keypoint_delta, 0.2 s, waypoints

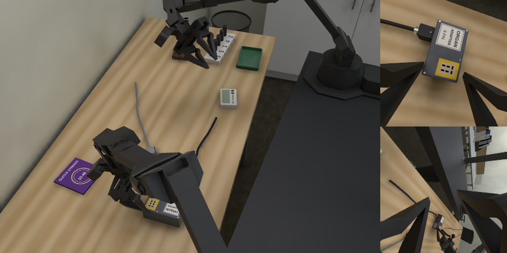R 57 704 1015, 57 52 -64, 45 -85 -28, 46. L -102 878 657, 44 88 -16, -30 -2 -95, 66. Camera 929, 0 69 73, 100 0 0

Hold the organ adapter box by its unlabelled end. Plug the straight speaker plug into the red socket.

R500500500500500500500500500 L498485497498501501498501501
